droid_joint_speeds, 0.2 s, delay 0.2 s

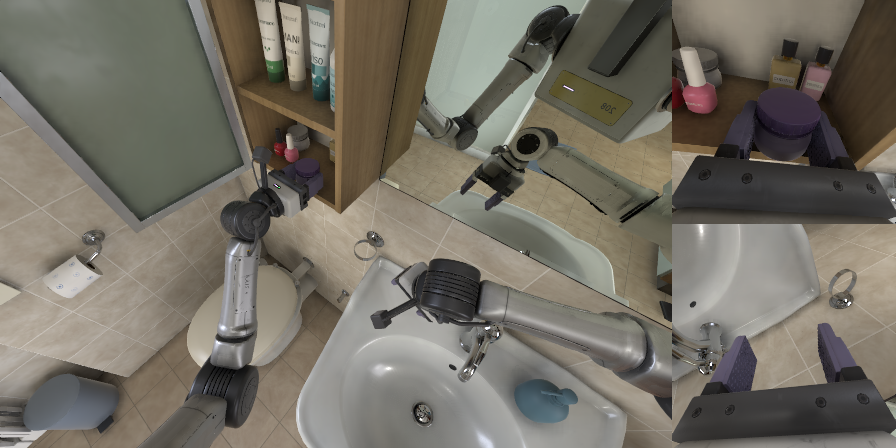R joints 74 38 -85 120 -123 83 123, 486 -104 264, 36 10 -93, 60 74 31, 68. L joints 30 -1 2 102 -141 53 151, 670 156 383, 87 -49 -5, -49 -87 0, 54. Torso joints 430. Base. Head 10 52. Camera 234 13 788, 61 11 -79, 17 -98 0

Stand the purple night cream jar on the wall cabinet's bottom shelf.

[0.00, 0.00, 0.00, 0.00, 0.00, 0.00, 0.00, 0.28, 0.07, -0.02, -0.03, -0.18, 0.01, -0.11, -0.06, 0.53, -0.001, 0.000, 0.000, 0.00, 0.00, 0.00]
